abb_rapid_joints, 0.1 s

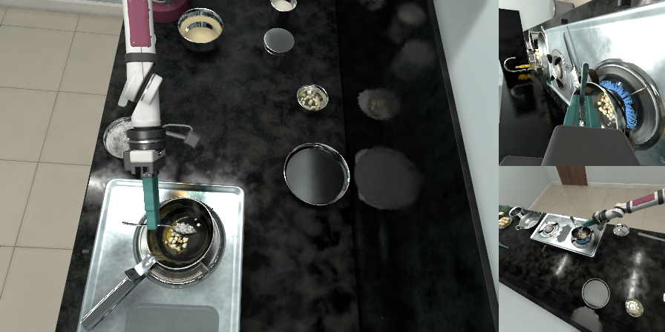R joints -8 59 58 -10 8 106, 734 97 189, 83 10 -54, -55 9 -83, 6. Camera 889 220 862, -38 7 -92, -3 100 9
MoveAbsJ [-7.8,58.9,57.7,-10.5,7.5,106.3], vmax, fine, tool0;
g_MoveTo 5.8;

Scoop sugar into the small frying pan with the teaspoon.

MoveAbsJ [-6.9,59.6,61.7,-15.5,-6.0,105.4], vmax, fine, tool0;
g_MoveTo 0.3;
